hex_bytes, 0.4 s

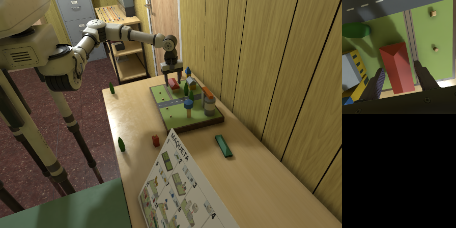R -34 613 1047, 1 100 0, -96 1 -27, 58. Base. Camera 686, -5 62 78, 100 8 0

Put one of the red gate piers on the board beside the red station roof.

6A974E6348037FF8C89DB800800800
